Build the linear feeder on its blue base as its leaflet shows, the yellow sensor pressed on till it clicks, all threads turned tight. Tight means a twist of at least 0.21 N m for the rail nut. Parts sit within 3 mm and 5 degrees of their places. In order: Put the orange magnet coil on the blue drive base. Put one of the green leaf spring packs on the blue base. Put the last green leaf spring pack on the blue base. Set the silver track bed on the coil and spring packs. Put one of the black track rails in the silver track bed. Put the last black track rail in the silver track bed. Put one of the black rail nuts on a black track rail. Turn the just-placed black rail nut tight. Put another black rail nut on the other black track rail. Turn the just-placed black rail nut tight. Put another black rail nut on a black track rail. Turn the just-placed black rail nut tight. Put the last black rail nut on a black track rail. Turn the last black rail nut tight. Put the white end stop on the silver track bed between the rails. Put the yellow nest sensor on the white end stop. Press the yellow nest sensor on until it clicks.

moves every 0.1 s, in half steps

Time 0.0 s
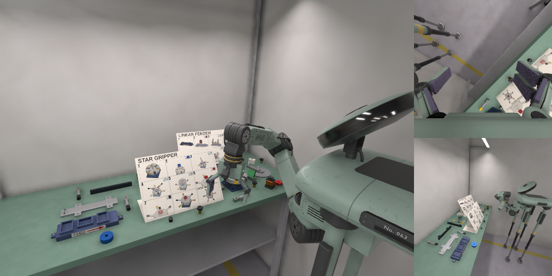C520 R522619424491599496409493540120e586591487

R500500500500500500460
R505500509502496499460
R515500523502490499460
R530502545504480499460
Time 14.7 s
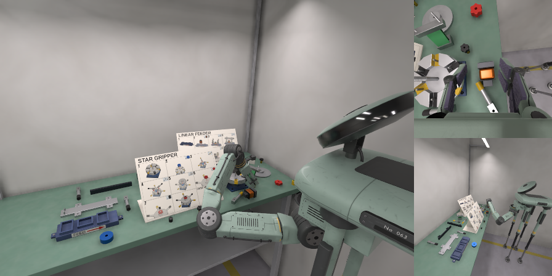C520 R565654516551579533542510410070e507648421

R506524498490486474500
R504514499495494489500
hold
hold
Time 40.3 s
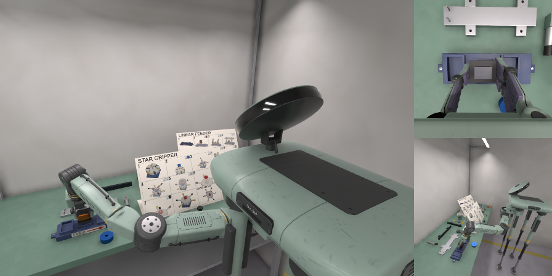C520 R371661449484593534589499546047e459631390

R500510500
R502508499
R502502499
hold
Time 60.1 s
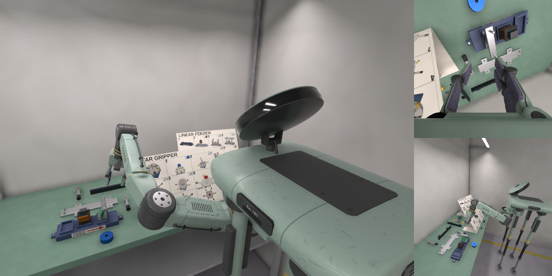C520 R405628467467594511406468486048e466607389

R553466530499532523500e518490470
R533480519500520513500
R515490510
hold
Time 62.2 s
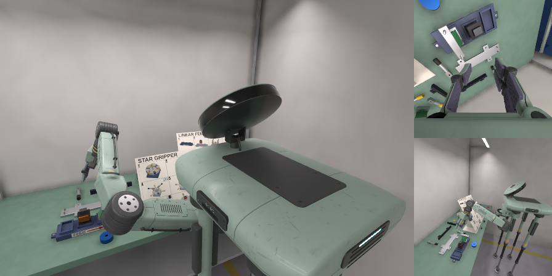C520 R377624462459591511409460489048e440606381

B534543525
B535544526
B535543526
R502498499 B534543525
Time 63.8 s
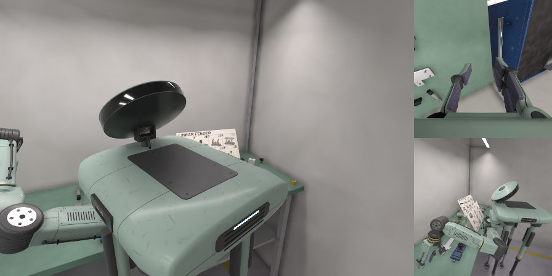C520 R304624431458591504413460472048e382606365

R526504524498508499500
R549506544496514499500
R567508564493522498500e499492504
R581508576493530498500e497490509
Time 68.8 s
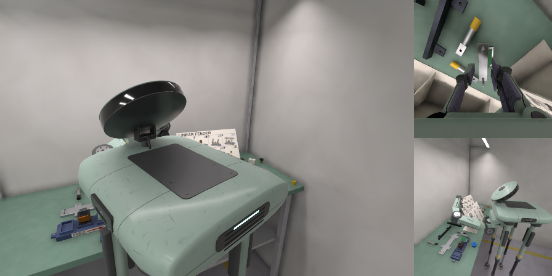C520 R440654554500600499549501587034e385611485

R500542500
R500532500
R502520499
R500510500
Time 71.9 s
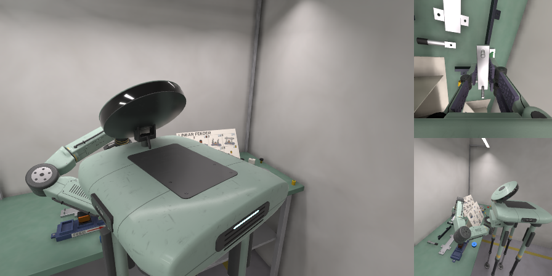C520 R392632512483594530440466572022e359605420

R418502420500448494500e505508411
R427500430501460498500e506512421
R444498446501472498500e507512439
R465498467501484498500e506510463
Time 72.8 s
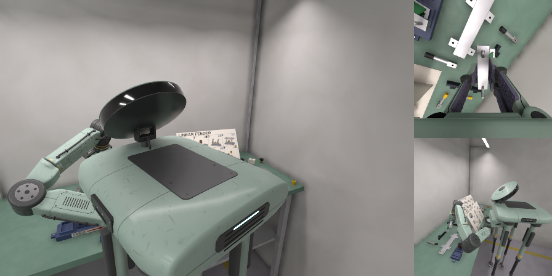C520 R374633496478594524418468548022e361609401

B491498499
B477493498
B463488496
B455486495
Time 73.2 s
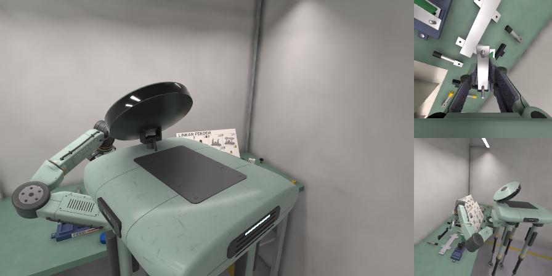C520 R382633492478595524418469548022e368609398

B456487495
B467490497
B483495499
hold
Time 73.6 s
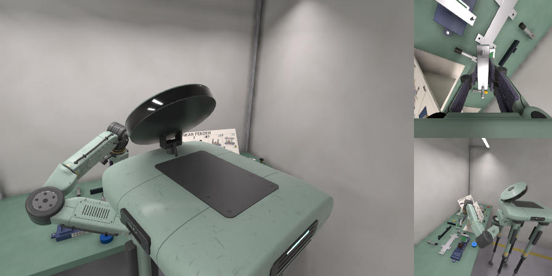C520 R397632485478594525419468549022e382609391

hold
hold
hold
hold
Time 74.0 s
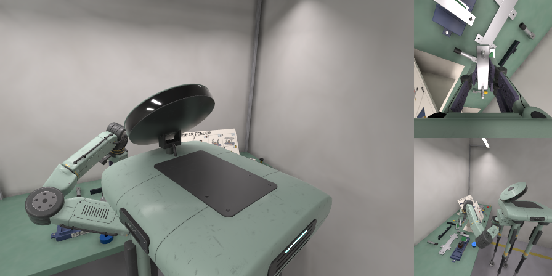C520 R396633485478595524419469549022e381609391

hold
R489492493500498500500
R475488485502494499500
R451484477504484499500
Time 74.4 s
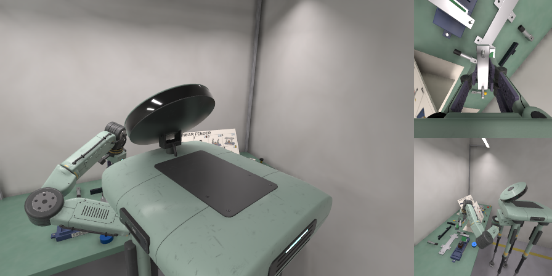C520 R394632484478595524418469548022e382609390

R428480469504474501500
R413480465507464502500e513498459
R403484460511454503500e517496453
R404494451513444502500e518502449
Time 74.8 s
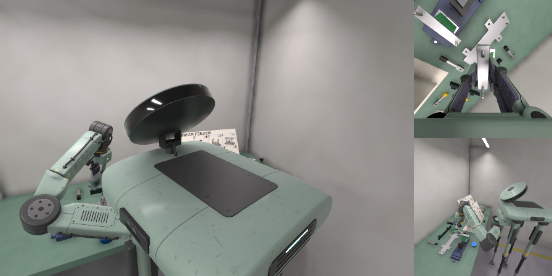C520 R376629477472593522409467524022e384610382

R413504440513442500500e517510451
R429516429508442491500e521506450
R446528418502444479500e532486447
R466538412495450468500e530484454
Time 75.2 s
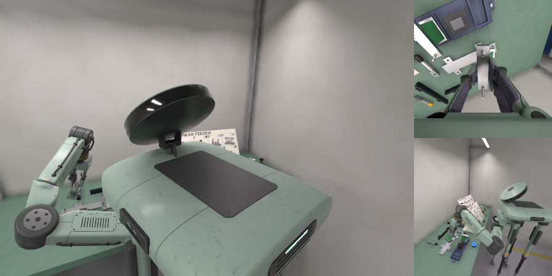C520 R361632465470594516405472486022e388610371

R484544411491456461500e518502468
R497548420489464462500e513506473
R503548434488474468500e520490475
R506536458492484481500e519486480
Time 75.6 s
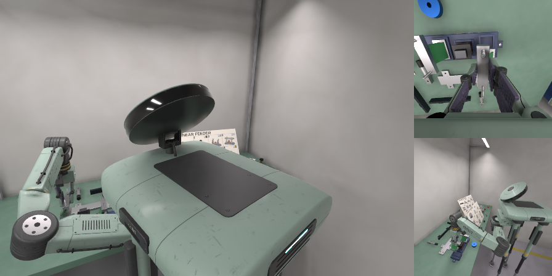C520 R358642447494600504409496459022e392610364

R505526475e511498486
R503516491499498498500e502506493
R501510498e499504498
R500504500
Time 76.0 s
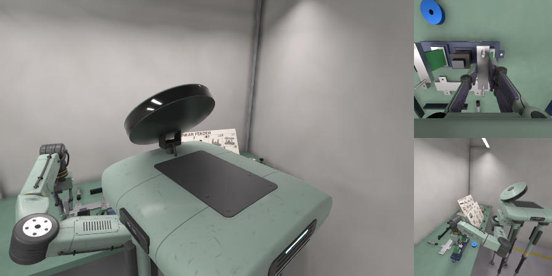C520 R359649443500600501411501454022e394611362

R500500500498500501500
hold
hold
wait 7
R500498500
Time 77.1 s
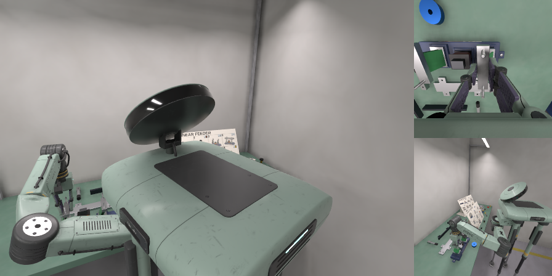C520 R359649443500600500411500454022e393611362

hold
R502498499
R502500499
R500502500
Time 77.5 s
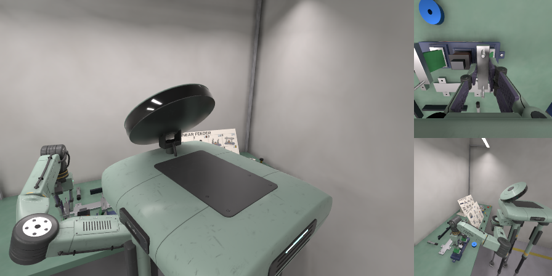C520 R359650443500600500411500454022e393611362

R500504500
R500506500
R500508500
R500510500
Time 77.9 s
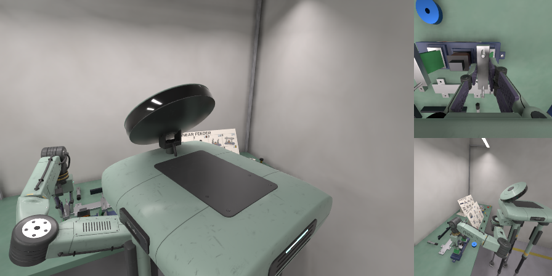C520 R359652443500600500411500454022e393612362

R500508500
R502506499
R502502499
hold
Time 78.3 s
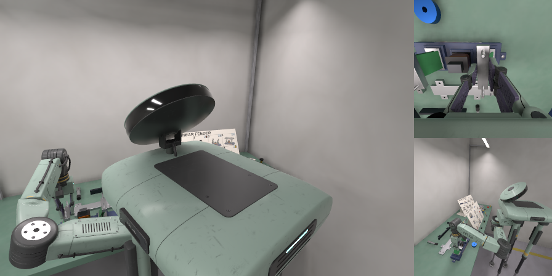C520 R359654443500600500411500454022e393614361

R500500500
hold
hold
R500504500500500500514
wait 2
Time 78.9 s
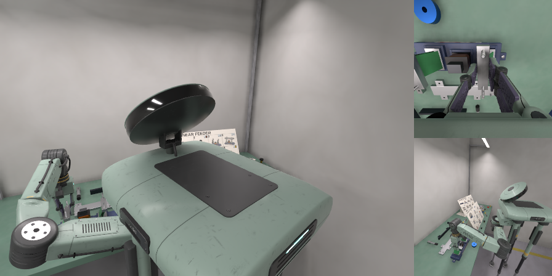C520 R359654443500600500411500454023e393614361

R500500500
hold
hold
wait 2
R500492500
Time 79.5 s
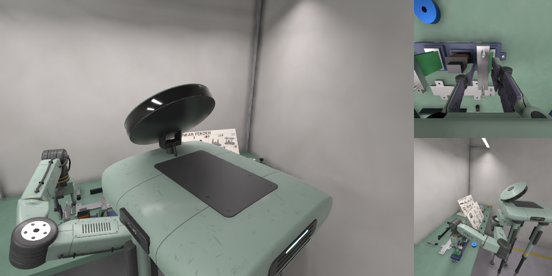C520 R359654443500600500411500454036e393614361

R500484500
R501466502
R497450505501504502538e503472512
R493448519502516508500e501472516
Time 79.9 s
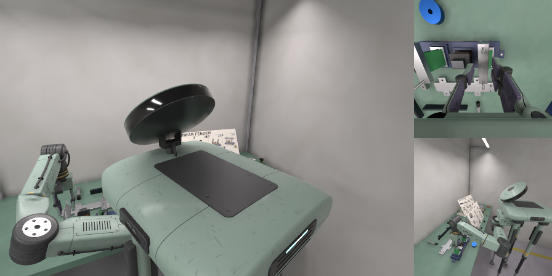C520 R359647443500600500411500455036e393611363

R490460536505530515500e494484521
R488480551504548526500e489500518
R488500558504562534500e487514512
R493516562502572535500e484526509
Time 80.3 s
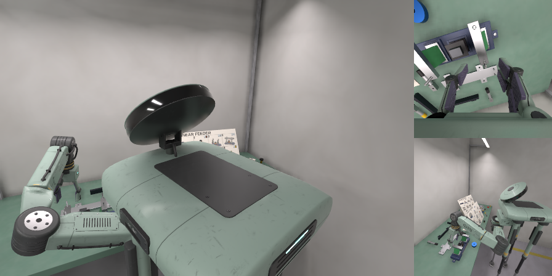C520 R356643453483598506402484486067e391610366

R498522563498576530500e481526514
R504526563491578517500e475524528
R509530564485578506500e470520546
R513536565479578492500e463520565
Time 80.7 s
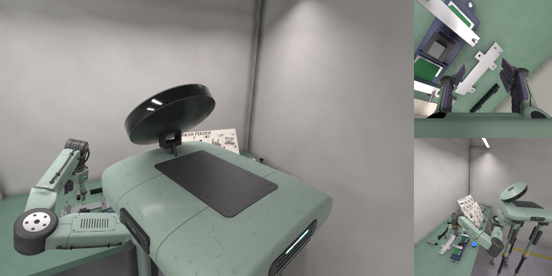C520 R357648466476596513413472541074e386615373

R515540566476576482500e460516585
R515546564477570478500e463518592
R513548559481560477500e470520588
R510542547487544483500e482508566
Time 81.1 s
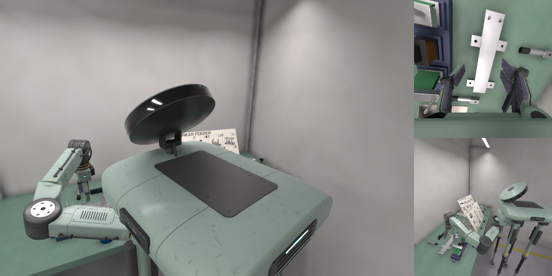C520 R360657480496600504443495582074e378619391

R505530530491526492500e496486537
R502514514497512497500e501484516
R501504504
R500500500
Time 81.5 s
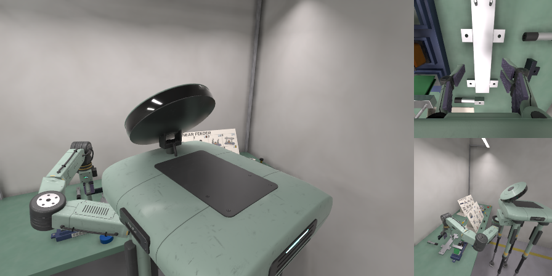C520 R361661484500600500454500589074e378617396

hold
hold
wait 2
R500510500500502500496
R500522500500502500490
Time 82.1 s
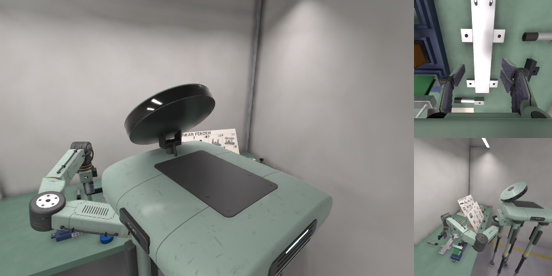C520 R361662484500600500454500589074e378617396

R502538499
R502548499500500500490
R499548498e498518492
R500542500
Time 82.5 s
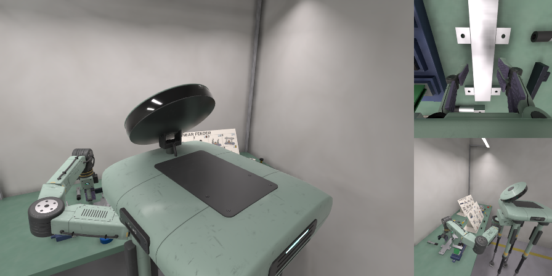C520 R361671484500600500454500589060e377622395

R502528499
R500516500
hold
hold
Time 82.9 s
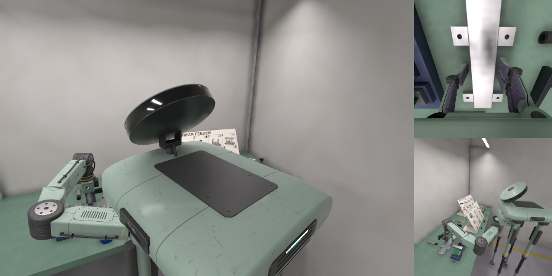C520 R361675484500600500454500589060e377624395

hold
R500500500500500500460
R500500500500500500460
R500500500500500500460
R500500500500500500460
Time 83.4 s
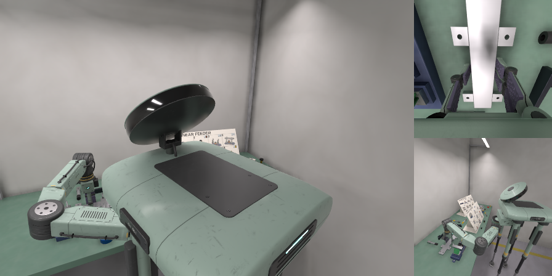C520 R361675484500600500454500589048e377624395

R500500500500500500460
R500500500500500500490
R500500500500500500490
R500500500498500501490
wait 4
R500492500500500500500
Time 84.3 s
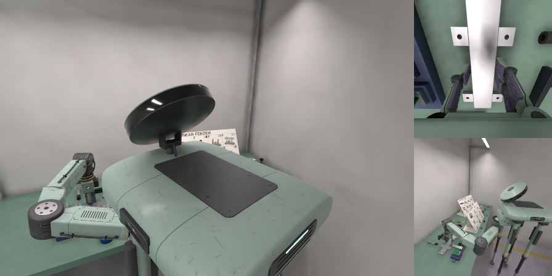C520 R361675484500600500454500589048e377624395

R500480500
R495454497504500505500
R489430493507500510500e511464486
R481406487512500519500e519452465
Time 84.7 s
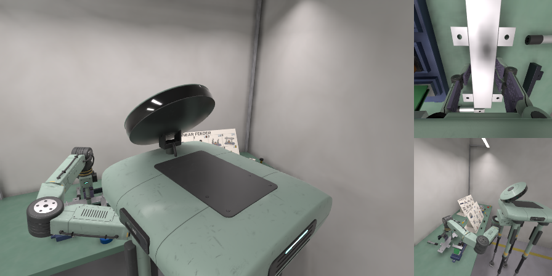C520 R359665483495600504454495589048e378620393

R478392482516498526500e524452453
R478386475522488533500e530456439
R483392470529474533500e536458433
R492406467529454521500e537460441
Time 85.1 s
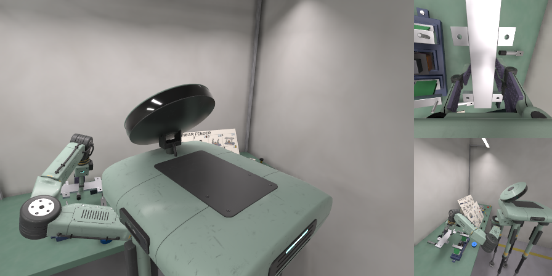C520 R355642477471594518447468579048e384610381

R502420464527440507500e533464457
R510434464526430496500e530466466
R516450464526426488500e527470473
R523464466526424484500e518484478
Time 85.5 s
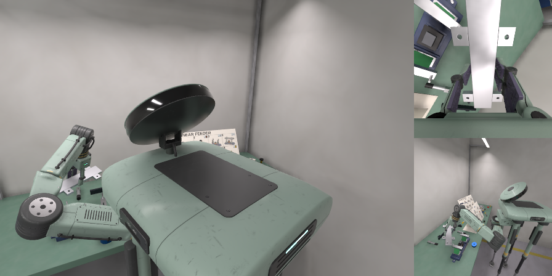C520 R357630469465591519415460534048e390603373

R528474467526424484500e507506481
R530480468528424483500e509504481
R531486470526424482500e518492476
R531490472526424482500e523482479
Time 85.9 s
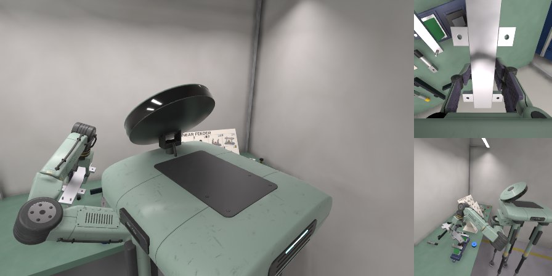C520 R364626463465592518408471474048e393603368

R533492471524424482500e508504483
R533494471524426482500
R533498471523424481500
R533498469519424480500
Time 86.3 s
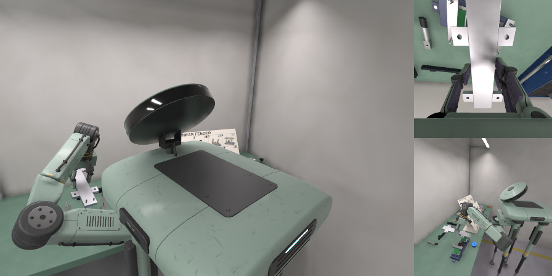C520 R371626457469594515435491425048e396602364

R533500469516422476500e511496488
R532504468513422473500e506502492
R532508468508426471500e502504493
R532512461504424470500e508496491
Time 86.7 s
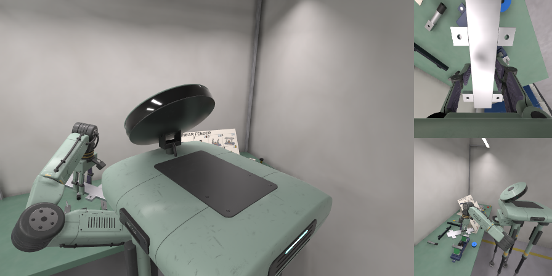C520 R378627450481598508486506401048e398602362

R531518457499424469500e509502487
R528526452496428472500e517502478
R524534453497436476500e526500469
R518534461497452484500
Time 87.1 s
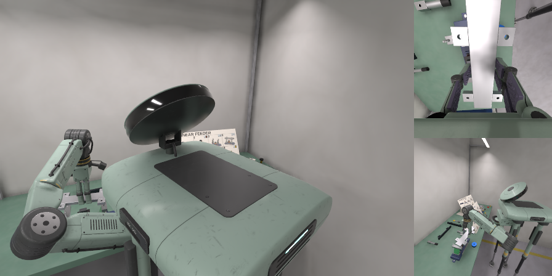C520 R383634440498600501537502407048e402602357

R513528473497470490500
R506520486499486496500
R501514496499496498500
R500506500
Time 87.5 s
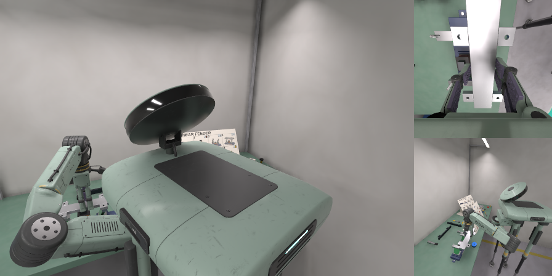C520 R384638438500600500545500411048e404603353

R500502500
hold
hold
R500498500
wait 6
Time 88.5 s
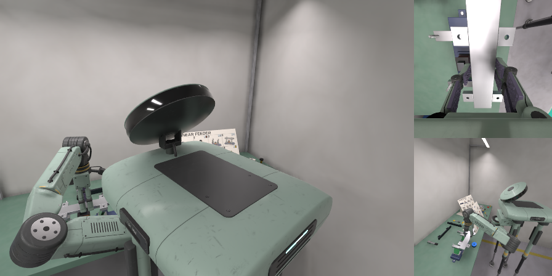C520 R384639438500600500545500411048e404603353

R497496505
R493498512
R487498525
R481500535
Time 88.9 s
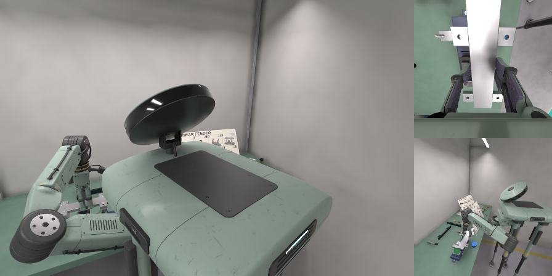C520 R382639441501600500545499411048e402603356

R480500544501500502500e468500539
R478500546
R479502542
R484502530
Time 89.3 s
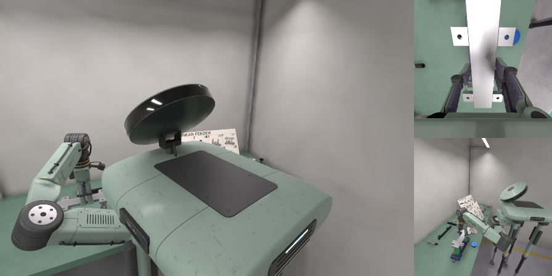C520 R378640450500600500545500411048e396602364

R491500517
R497500509
hold
R500498500
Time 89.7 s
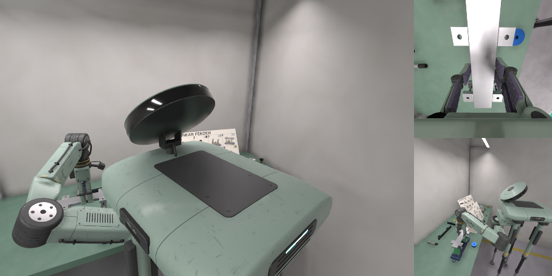C520 R377641452500600500545500411048e395602366

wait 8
R500498500
R500500500
R500504500
R500506500
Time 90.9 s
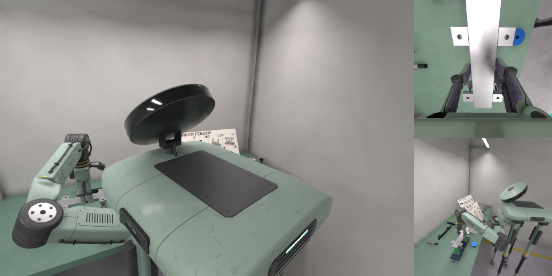C520 R377641452500600500545500411048e394603366

R502508499
R502506499
R500504500
R500500500
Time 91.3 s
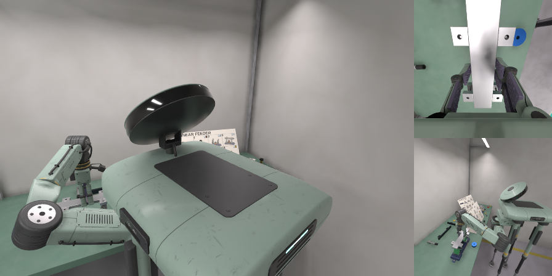C520 R377643452500600500545500411048e394604366

R500498500
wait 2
R500500500
R500504500
R500510500
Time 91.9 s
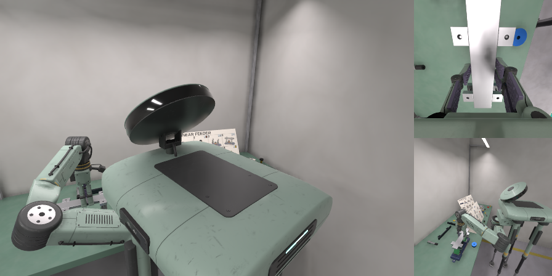C520 R377644452500600500545500411048e394604366

R500514500
R500516500
R500516500
R500512500
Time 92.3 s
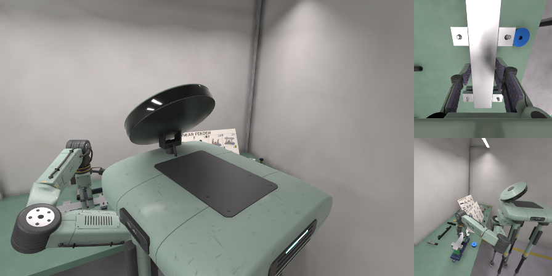C520 R377648452500600500545500411048e393606365

R500508500
hold
hold
hold
R500500500500498500514
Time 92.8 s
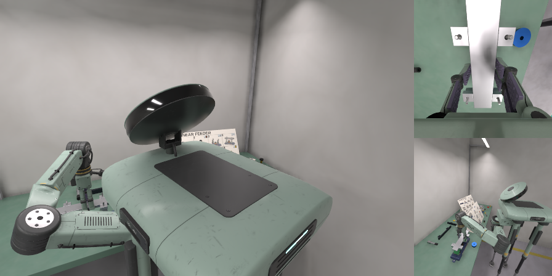C520 R377649452500600500545500411048e393607365

hold
hold
hold
hold
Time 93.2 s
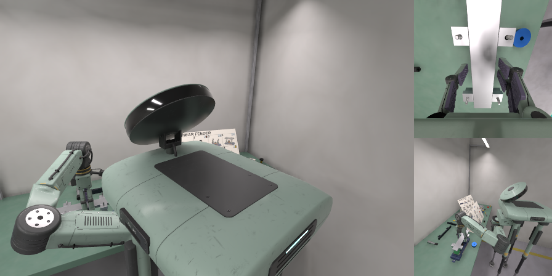C520 R377649452500600500546500411062e393607365

hold
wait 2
R500494500
R499486502500500500476
R494470516503500503500
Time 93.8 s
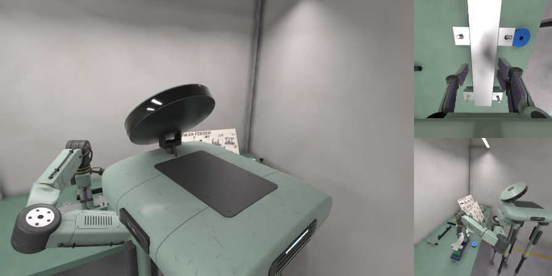C520 R376648452500600500546500411061e393606366

R487458535507500510500e499472525
R479456563513502523500e498468530
R472462588521502536500e482492539
R472482604528500538500e467520543
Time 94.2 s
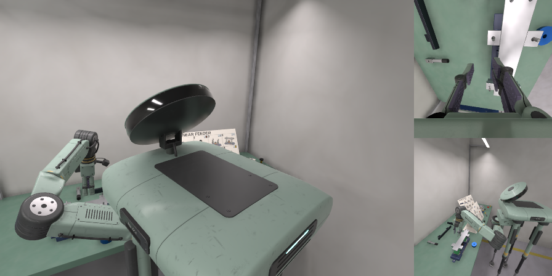C520 R372639467481598511544519412038e392602372

R477506611529500533500
R488526614523502522500e456540563
R501538615517502509500e452546579
R507546615510502499500
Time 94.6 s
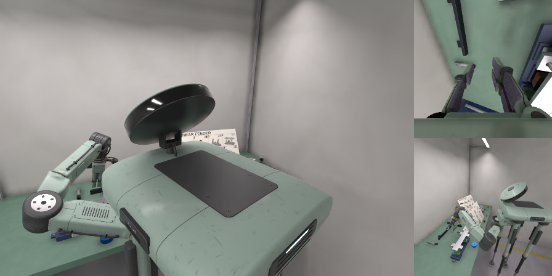C520 R370644491470592525540536416038e383609385

R510546612504502493500
R514544611492500481500
R514544611479500473500
R513544607469502467500
